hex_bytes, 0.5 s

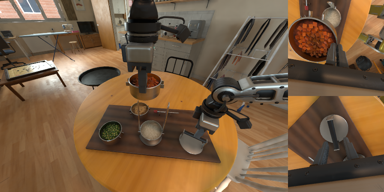R 227 368 219, -1 100 0, -48 -1 -87, 38. L -3 158 231, 0 100 0, -12 0 -99, 4. Base. Camera 497, 0 63 77, 100 0 0

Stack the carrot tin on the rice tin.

8187C0881805810848A0398D8D091E7F57EF7CFFFE800800800
